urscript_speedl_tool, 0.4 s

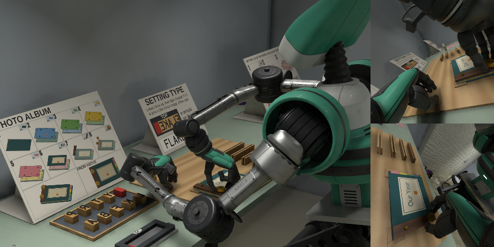R 107 702 1565, 2 100 0, 99 -2 17, 31, tips 14 24 124, 24 69 125, 6 69 125, -10 40 66, -22 39 59. L -41 715 1623, 32 86 39, -27 48 -83, 12, tips 15 -33 125, 21 -61 126, 4 -61 125, -12 -61 122, -28 -64 109. Base. Camera 1522, 0 31 95, 100 0 0

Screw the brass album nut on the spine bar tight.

speedl(in_tool([-0.006, -0.006, -0.001, 0.00, 0.00, 0.04]), a=5) # right
rq_move(194) # right
set_thumb([0.000, 0.013, 0.000]) # right
set_index([0.000, -0.011, 0.000]) # right
set_middle([0.000, -0.013, 0.000]) # right
set_ring([0.000, 0.000, 0.000]) # right
set_little([0.000, 0.000, 0.000]) # right
speedl(in_tool([0.000, 0.000, 0.000, 0.00, 0.00, 0.00]), a=5) # left
rq_move(174) # left
set_thumb([0.000, 0.000, 0.000]) # left
set_index([0.000, 0.000, 0.000]) # left
set_middle([0.000, 0.000, 0.000]) # left
set_ring([0.000, 0.000, 0.000]) # left
set_little([0.000, 0.000, 0.000]) # left
set_base([0.000, 0.000, 0.000])
